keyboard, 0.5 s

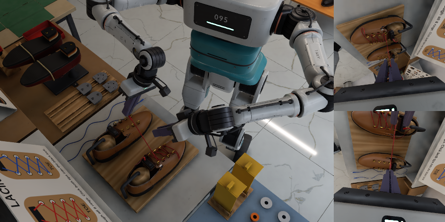R -178 863 602, -42 91 -8, -65 -36 -67, 2. L -63 838 501, -67 69 28, -65 -36 -67, 12. Base. Camera 1071, -4 82 57, 100 4 0

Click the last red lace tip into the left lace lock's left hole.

R> a16 r13 w23 x2 L> r20 w11 k1 l1
